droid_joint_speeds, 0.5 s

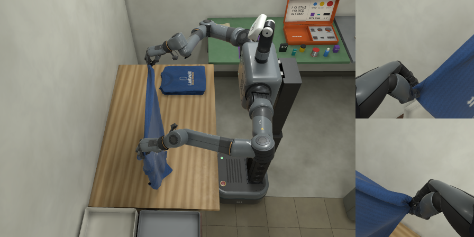R joints 58 54 -45 121 31 -84 66, 628 -103 587, 35 1 -94, 94 2 35, 0, tips 15 39 124, 24 52 125, 6 50 126, -13 48 121. L joints 8 105 -16 114 57 -29 53, 615 427 533, 34 0 -94, -94 -3 -34, 2, tips 14 -36 124, 24 -54 125, 6 -55 126, -13 -47 121. Torso joints 897. Base. Camera 371 1103 1758, 6 -58 -81, -100 -4 -5

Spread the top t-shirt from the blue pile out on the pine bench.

[0.10, 0.00, 0.08, 0.15, 0.04, -0.19, 0.03, 0.99, 0.000, 0.000, 0.000, 0.000, 0.000, 0.000, 0.000, 0.000, 0.000, 0.000, 0.000, 0.000, -0.01, 0.73, -0.23, 0.10, 0.37, 0.49, 0.18, 1.00, 0.000, 0.000, 0.000, 0.000, 0.000, 0.000, 0.000, 0.000, 0.000, 0.000, 0.000, 0.000, 0.000, 0.000, 0.000, 0.000]
